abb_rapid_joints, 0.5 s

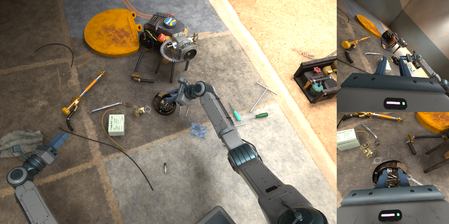R joints 39 24 48 57 -59 113, 799 -438 82, 64 37 -67, 59 -80 12, 30. L joints 47 3 42 88 -70 130, 822 90 210, 38 -92 -9, -69 -35 64, 33. Torso joints 25. Camera 228 87 1167, 39 -36 -85, -61 -79 6
T_ROB_R: MoveAbsJ [39.1,24.4,47.9,57.3,-58.7,113.5], vmax, fine, tool0;
T_ROB_R: g_MoveTo 30.1;
T_ROB_L: MoveAbsJ [47.0,3.5,41.5,87.8,-70.0,129.7], vmax, fine, tool0;
T_ROB_L: g_MoveTo 33.3;
Set_torso [24.7];

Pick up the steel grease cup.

T_ROB_R: MoveAbsJ [41.7,22.8,40.4,60.3,-58.6,117.9], vmax, fine, tool0;
